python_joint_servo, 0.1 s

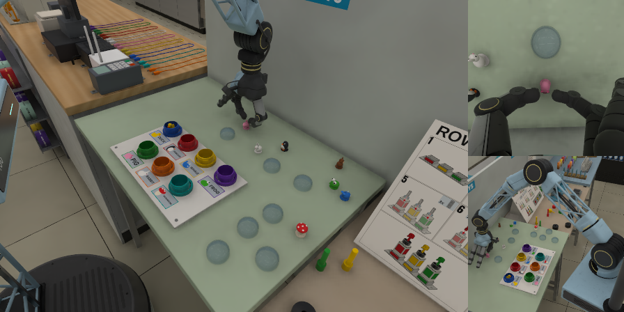R joints 4 52 19 91 -23 41 -73, 784 119 29, 0 0 -100, -15 99 0, 20, tips 0 -23 158, 30 124 157, 0 20 160, -30 125 157. Torso joints 531. Base. Camera 381 -567 548, 35 67 -65, 90 -44 2
arm.servo_j([0.063, 0.905, 0.331, 1.587, -0.401, 0.718, -1.266])
arm.gripper.move(0.020)
arm.move_thumb(0.000, -0.023, 0.158)
arm.move_index(0.030, 0.124, 0.157)
arm.move_middle(0.000, 0.020, 0.160)
arm.move_ring(-0.030, 0.125, 0.157)
torso.move(0.531)
base.move(0.000, 0.000, 0.000)

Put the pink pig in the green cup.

arm.servo_j([0.062, 0.908, 0.330, 1.588, -0.403, 0.712, -1.265])
arm.gripper.move(0.013)
arm.move_thumb(0.000, -0.021, 0.158)
arm.move_index(0.030, 0.125, 0.158)
arm.move_middle(0.000, 0.015, 0.160)
arm.move_ring(-0.030, 0.124, 0.158)
